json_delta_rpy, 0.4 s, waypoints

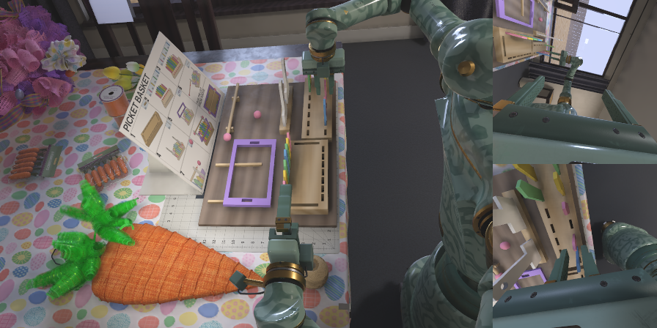R 431 -383 128, 0 0 -100, -100 0 0, 24. L 484 159 304, 0 -100 0, 1 0 100, 110. Base. Camera 390 654 1011, 20 -64 -74, -98 -11 -16

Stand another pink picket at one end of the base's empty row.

{"right": {"position": {"x": 1.7, "y": 2.5, "z": -43.1}, "rotation": {"roll": 0.0, "pitch": 0.1, "yaw": -0.5}}, "left": {"position": {"x": 0.1, "y": 0.2, "z": -0.1}}}
